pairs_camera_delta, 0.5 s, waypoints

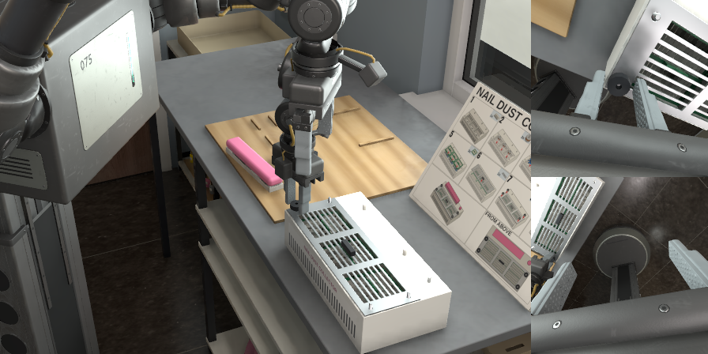R 71 -46 1091, 1 84 54, -31 52 -80, 110. L 64 52 1532, 1 84 54, 58 43 -69, 34. Base. Camera 988, -1 -84 -54

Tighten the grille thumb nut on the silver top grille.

R: position x=+0 y=+0 z=+0 | L: position x=+0 y=-1 z=-1 rotation rx=-0.7 ry=-53.9 rz=-34.5 | base forward=+0 left=+0 turn_left=+0.0
